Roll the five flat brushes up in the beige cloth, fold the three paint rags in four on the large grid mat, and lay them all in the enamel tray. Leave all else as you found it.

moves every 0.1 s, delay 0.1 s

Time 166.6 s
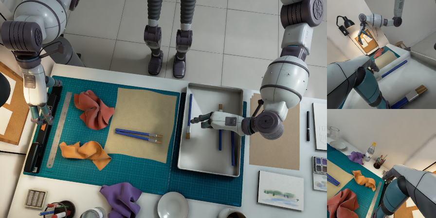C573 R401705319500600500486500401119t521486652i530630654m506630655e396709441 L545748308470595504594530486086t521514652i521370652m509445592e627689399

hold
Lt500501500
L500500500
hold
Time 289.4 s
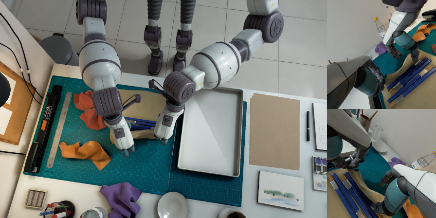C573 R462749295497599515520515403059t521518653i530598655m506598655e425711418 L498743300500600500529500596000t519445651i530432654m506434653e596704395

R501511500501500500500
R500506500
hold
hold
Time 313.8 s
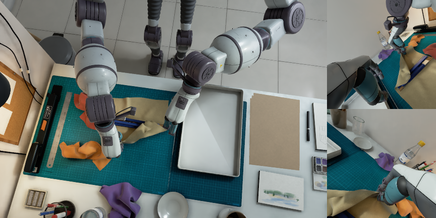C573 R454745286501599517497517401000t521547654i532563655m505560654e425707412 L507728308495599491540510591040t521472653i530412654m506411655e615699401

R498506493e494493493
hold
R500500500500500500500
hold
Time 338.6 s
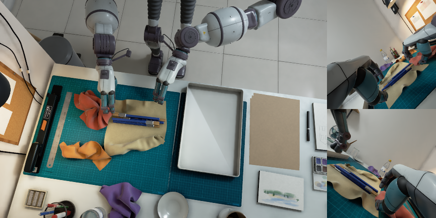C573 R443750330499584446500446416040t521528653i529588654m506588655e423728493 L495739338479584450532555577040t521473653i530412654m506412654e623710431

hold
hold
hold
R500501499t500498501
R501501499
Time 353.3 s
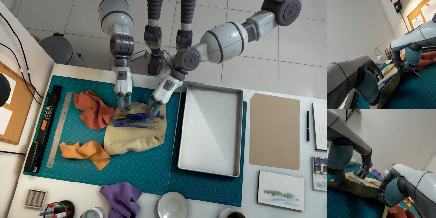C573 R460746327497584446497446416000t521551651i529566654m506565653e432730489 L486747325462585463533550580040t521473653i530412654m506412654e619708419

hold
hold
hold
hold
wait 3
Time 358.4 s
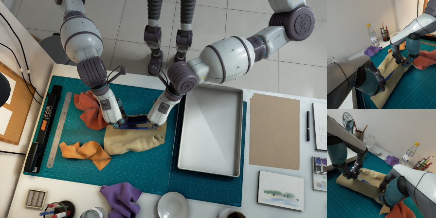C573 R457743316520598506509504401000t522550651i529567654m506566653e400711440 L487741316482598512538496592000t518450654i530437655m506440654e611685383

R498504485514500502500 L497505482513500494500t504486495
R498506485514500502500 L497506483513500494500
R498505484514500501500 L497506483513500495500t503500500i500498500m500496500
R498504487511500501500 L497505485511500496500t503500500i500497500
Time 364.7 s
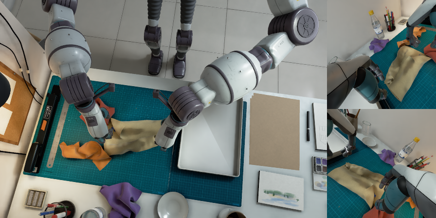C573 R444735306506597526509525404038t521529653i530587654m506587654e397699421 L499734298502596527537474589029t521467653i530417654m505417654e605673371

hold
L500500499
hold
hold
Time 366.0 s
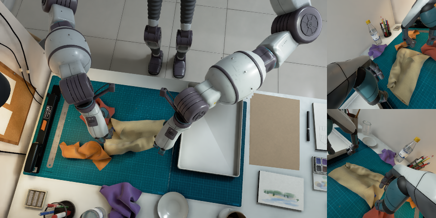C573 R444735306506596526509526404040t522528653i530588654m506588654e397699421 L500734293500599516552487584040t521472653i530412654m505411654e608673373

L504499487488515506500e514497506
L504500487489515506500
L504500487489515507500
L504501487489515507500
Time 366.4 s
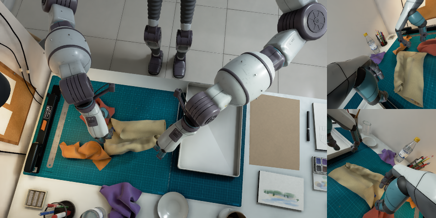C573 R444735306506596526509526404040t522528653i530588654m506588654e397699421 L501734287494600500570504572040t521472653i530412654m505411654e613672375

L505502488489514507500
L502503491492514508500
L500507494495514510500
L498507494497513511500
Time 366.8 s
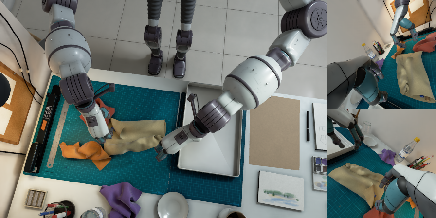C573 R444735306506596526509526404040t522528653i530588654m506588654e397699421 L502735283484598490580519556040t521472653i530412654m505411654e616672377

L498508495497513511500
L498506495497513511500
L499508495497514511500
L498507495497514511500
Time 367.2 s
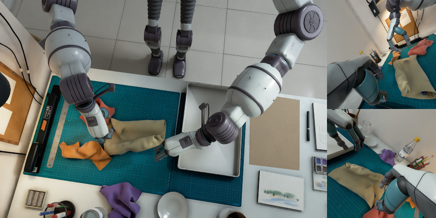C573 R444735306506596526509526404040t522528653i530588654m506588654e397699421 L500737280465593490586536537040t521472653i530412654m505411654e613678379

L497508495497513511500
L497508495497513511500
L497509495497514511500
L497508495497514511500
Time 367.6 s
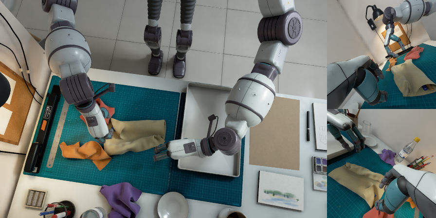C573 R444735306506596526509526404040t522528653i530588654m506588654e397699421 L499740278449586494584551518040t521472653i530412654m505411654e602687380

L497508494497513510500
L497508494497513509500
L497508495498513509500
L497504496499509506500
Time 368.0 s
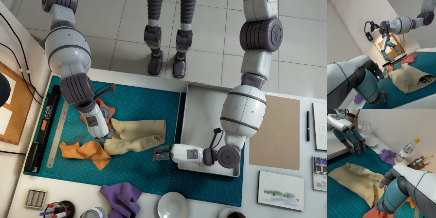C573 R444735306506596526509526404040t522528653i530588654m506588654e397699421 L497743276436576501576564500040t521472653i530412654m505411654e585687374

hold
R500500501 L500500500
hold
hold
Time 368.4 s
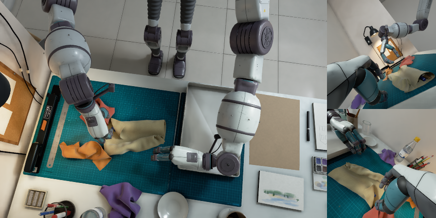C573 R444735306506596526509526404040t522528653i530588654m506588654e397699421 L496743276433574504574567495040t521472653i530412654m505411654e575683369

hold
hold
hold
L500499500
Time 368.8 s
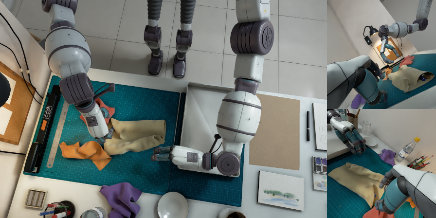C573 R444735306506596526509526404040t522528653i530588654m506588654e397699421 L496743276433574504574567496040t521472653i530412654m505411654e575683369

hold
hold
hold
L499500506500498496500t500501500i500499500m500499500
L497500512500496491500e540514518
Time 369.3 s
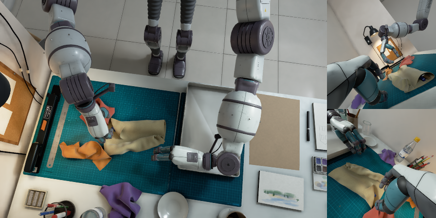C573 R444735306506596526509526404040t522528653i530588654m506588654e397699421 L497743276433574504574567496040t521472653i530412654m505411654e575683369

L498500517500495489500t500505500i500495500m500495500
L498498517500495489500t501501500i500499500m500499500
L497499517500495490500t501504500i500496500m500496500
L496500517500495490500t500501500i500499500m500499500
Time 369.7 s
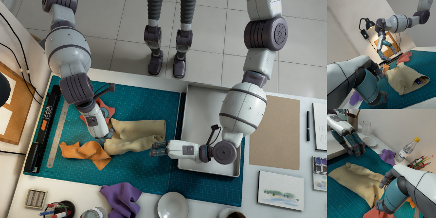C573 R444735306506596526509526404040t522528653i530588654m506588654e397699421 L496743281445583501583555501047t521475653i530408655m505408654e591687376

L497501517500495490500t500505500i500496500m500496500
L497500516500495490500t500501500i500499500m500499500
L497500517500496490500t500504500i500496500m500496500
L496500515500496490500t500506500i500494500m500494500e519487499
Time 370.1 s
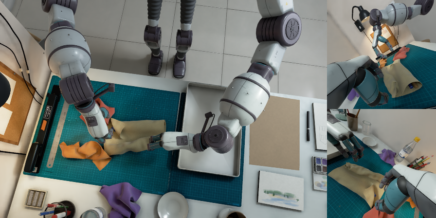C573 R444735306506596526509526404040t522528653i530588654m506588654e397699421 L495744288458591498591542507052t521478653i530405655m505405655e602686379

L497503509501496491500t500508500i500492500m500492500e511487495
L497506503501498492500t500501500i499500500m501500500e502490493
L497509500501499493500t500501500i499500500m501500500e496493493
L497510500501499493500t500502500i500498500m500498500
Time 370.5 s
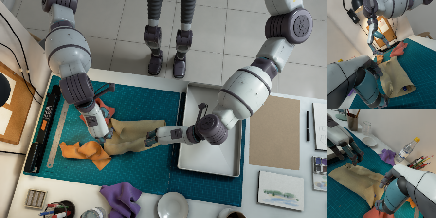C573 R444735306506596526509526404040t522528653i530588654m506588654e397699421 L494745292470595496595530512065t521484653i530399655m505399655e607681378

L497508499501498493500
L497509500501498492500t500501500i500499500m500499500
L498509500501498492500t500501500i500499500m500499500
L498508500501498493500i500501500m501500500
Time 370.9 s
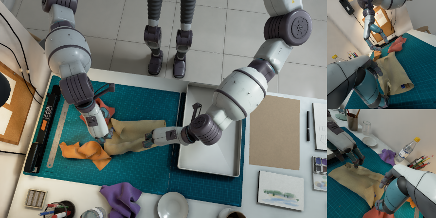C573 R444735306506596526509526404040t522528653i530588654m506588654e397699421 L493750292481598498597519515067t521486653i530398655m506398655e604679375

L499506500i500499500m500499500
Li500500501m499500500
L500500500i500499500m499500500
Lt500498500i500502500m500502500
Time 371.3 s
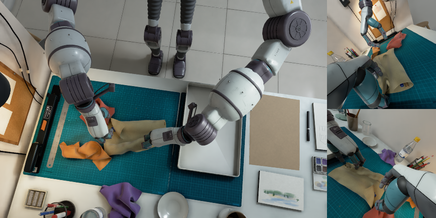C573 R444735306506596526509526404040t522528653i530588654m506588654e397699421 L493752292488599498598513517068t521486653i530398655m506398655e602678373

Li500501500m501501500
Lt501494500i500503500m500502500
Lt500498500m500502500
Lt500497500
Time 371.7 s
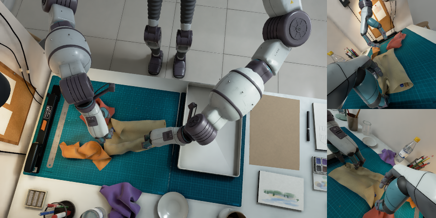C573 R444735306506596526509526404040t522528653i530588654m506588654e397699421 L493752292488599498598513516064t521484653i530399655m506399655e602678373

Lt499500500i500501500
Lt500501500
Lt500497500i500503500m500502500
Lt500499500i500502500
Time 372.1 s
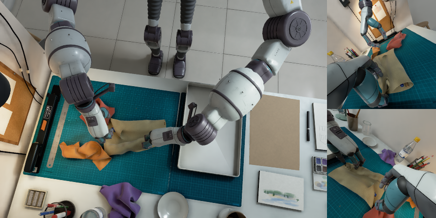C573 R444735306506596526509526404040t522528653i530588654m506588654e397699421 L493752292488599498598513516061t521482653i530401655m506400655e602678373

Lm500501500
Lt500495499i500504499m500502499
Lt500498500i500503500m500503500
L499501500m500501500
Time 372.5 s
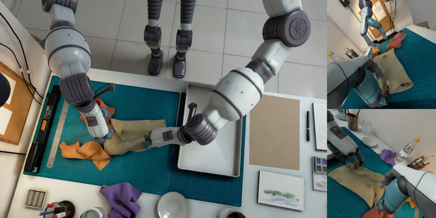C573 R444735306506596526509526404040t522528653i530588654m506588654e397699421 L493752292488599498598513516056t521480653i530404655m506402654e602678373

Lt500496500i500503500m500502500
Lt500499500i500501500m500502500
Lt500497500i500502500
Lt500494499i500505499m500503499
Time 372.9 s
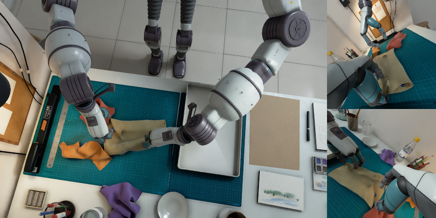C573 R444735306506596526509526404040t522528653i530588654m506588654e397699421 L493753292487599498598513516050t522476653i530407655m506405654e602678373

Lt500491499i500507499m500503500
L500500500500500499500t500492499i500506499m500504500
Lt500494499i500505500m500503500
Lt500496500i500504500m500504500
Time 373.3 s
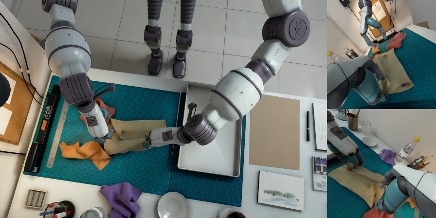C573 R444735306506596526509526404040t522528653i530588654m506588654e397699421 L493753292488599498598512516037t522469652i530413654m506409654e602678373

L500501500t500496500i500504500
Lt500496500i500504500m500504500
Lt500496499i500504499m500504499
Lt500496499i500504499m500504499
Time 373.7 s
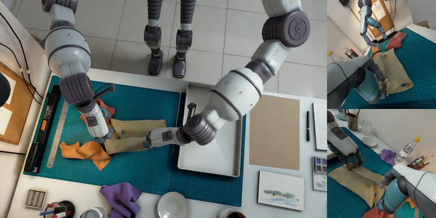C573 R444735306506596526509526404040t522528653i530588654m506588654e397699421 L493753292488599498598512516029t522464652i530417654m506412654e602678373

Lm500503500
Lt500498500i500502500
L500501500t500498500i500502500m500502500
L499501500500500501500t500498500
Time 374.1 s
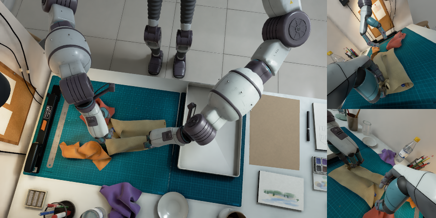C573 R444735306506596526509526404040t522528653i530588654m506588654e397699421 L493753292488599498598512516021t522460651i530421653m506417654e602678373

Lt500498500i500502500m500502500
Lt500498500i500502500m500502500
Lt500498500i500502500
L500500500500500501500t500498500i500502500m500502500
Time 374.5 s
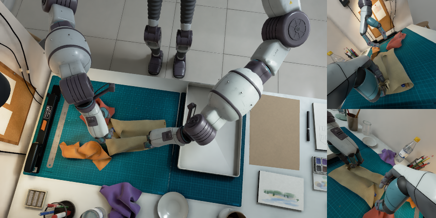C573 R444735306506596526509526404040t522528653i530588654m506588654e397699421 L492753292487599498598513516016t522458651i530424653m506419654e602678373

Lt500498500i500502500m500502500
Lt500498500i500502500m500502500
Lt500498500i500502500m500502500
L499500500500500501500t499504502i500498501m500501501
Lt499502502i500501501m500503501
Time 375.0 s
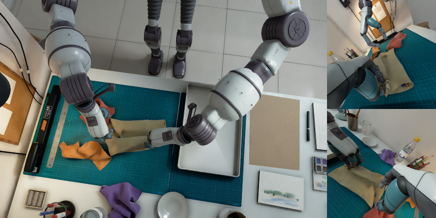C573 R444735306506596526509526404040t522528653i530588654m506588654e397699421 L492753292487599498598514516011t522455651i529426653m506422653e602678373

Lt499500501m500504500
Lt500497500i500503500m500505500
Lt500496500i500504500m500505500
Li500504500m500504500
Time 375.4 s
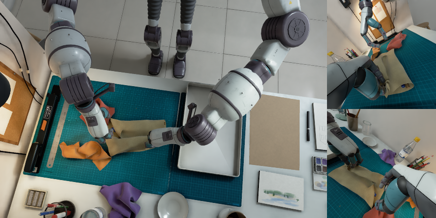C573 R444735306506596526509526404040t522528653i530588654m506588654e397699421 L492753292486599498598514516009t522456653i529427654m506426654e602679374

Lt500497500i500504500m500505500
Lt500496500i500505500m500505500
Lm500505500
Lt499496500i500505500m500505500
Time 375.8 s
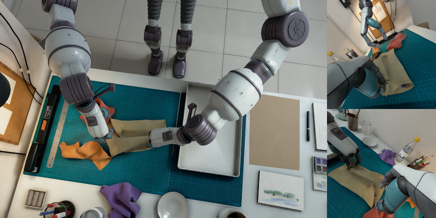C573 R444735306506596526509526404040t522528653i530588654m506588654e397699421 L492753292486599498598514516000t522452653i529431655m506432654e602679374

Lt500496500i500506500m500505500
Lt500495500i500506499m500505500
L501500500t500493500i500506499
Lt501493498i500506498m500502499
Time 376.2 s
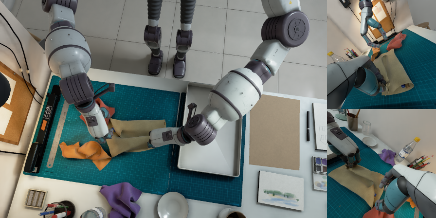C573 R444735306506596526509526404040t522528653i530588654m506588654e397699421 L492753292486599498598514516000t521451654i530435656m506437655e602679374

Lt501488496i500507497m500504498
Lt502486495i499510496m500505497
hold
hold
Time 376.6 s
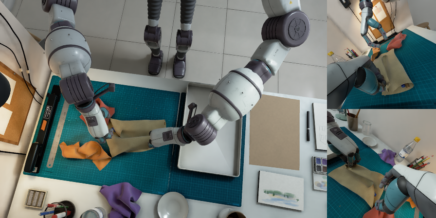C573 R444735306506596526509526404040t522528653i530588654m506588654e397699421 L492753292486599498598514516000t521450654i530436655m506438655e602679374

L500497498
L501495497t502486496
L500493496
L500493497
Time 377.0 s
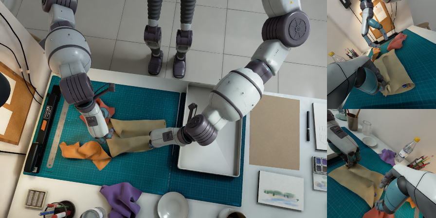C573 R444735306506596526509526404040t522528653i530588654m506588654e397699421 L493752291486599498598514516000t520448654i529438655m505439654e602678373

L500492496
L501492496i500509497
L501495493
L501498491
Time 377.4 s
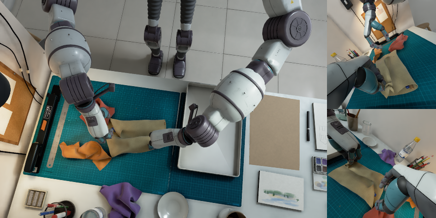C573 R444735306506596526509526404040t522528653i530588654m506588654e397699421 L493748290486599498598514516000t520448654i530437655m505439654e602677373

L501500489
L501499489e494496495
L501499488e494495495
L501498488
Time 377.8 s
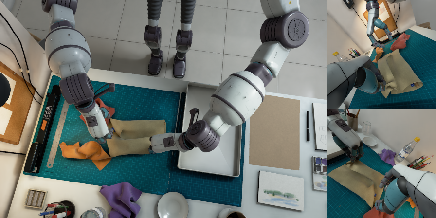C573 R444735306506596526509526404040t522528653i530588654m506588654e397699421 L493748285486599498598514516000t520449654i530437655m505439654e599676371

L502499489
L501499490499500500500
L501500494
hold
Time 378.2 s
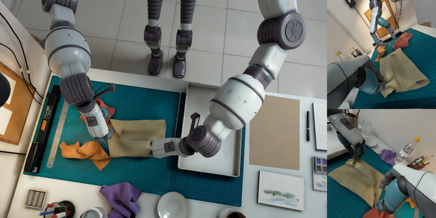C573 R444735306506596526509526404040t522528653i530588654m506588654e397699421 L494748281486599498598515516000t520449654i530437655m505439654e596675369

hold
hold
L500500499
L500500497
L499501494
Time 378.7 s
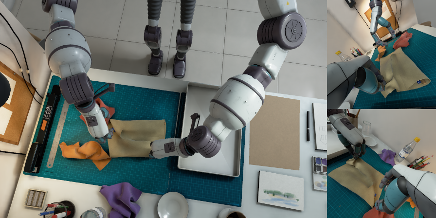C573 R444735306506596526509526404040t522528653i530588654m506588654e397699421 L494748281486599497598515516000t520449654i530437655m505439654e596675369

L499502492
L498503492
L499503491
L499502491
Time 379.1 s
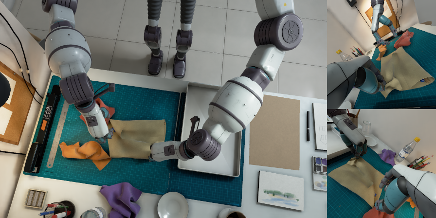C573 R444735306506596526509526404040t522528653i530588654m506588654e397699421 L493748278486599498598515516000t520449654i530437655m505439654e593675368

L499503491
L498505492
L497507493
L497507493
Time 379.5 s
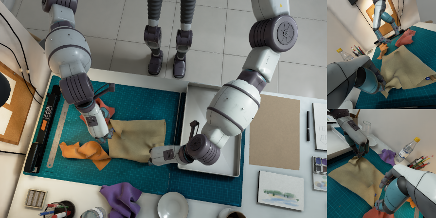C573 R444735306506596526509526404040t522528653i530588654m506588654e397699421 L493750274485599497598515516000t520449654i530437655m505439654e588675366

L498506494
hold
hold
hold
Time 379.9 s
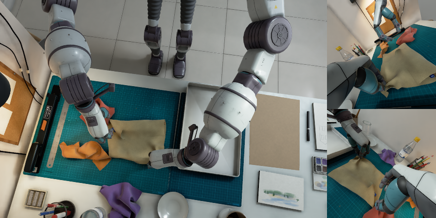C573 R444735306506596526509526404040t522528653i530588654m506588654e397699421 L492752272486599498598515516000t520449654i530437655m505439654e584676366

hold
hold
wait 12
Lt502491497i500505498m501500499
Lt502503499i500495500m500491500
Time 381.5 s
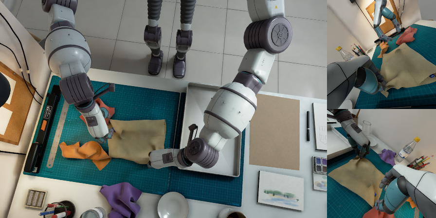C573 R444735306506596526509526404040t522528653i530588654m506588654e397699421 L492752272486599497598515516000t520449654i530437655m505439654e585676366

Lt501513500i500486501m500487500
Lt502512500i500484500m500483501
Lt501513500m500487501
Li500494499
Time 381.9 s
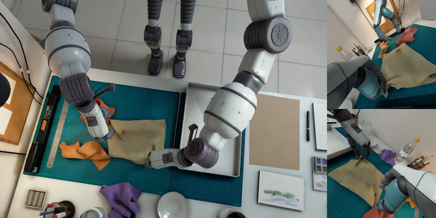C573 R444735306506596526509526404040t522528653i530588654m506588654e397699421 L492752272486599497598515516015t521459654i530423655m506424654e585676366

hold
hold
hold
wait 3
L501492500t500502500i500498500m500499500
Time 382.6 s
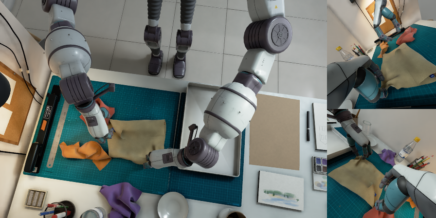C573 R444735306506596526509526404040t522528653i530588654m506588654e397699421 L492752272486599497598515516025t522464653i530420655m506419655e585676366

L502484501i500499500
L503479501t500505500i500495500m500496500
L503482503501499500500t500501500i500499500m500499500e514491498
L503487508501493500500t500504500i500496500m500496500e523493503
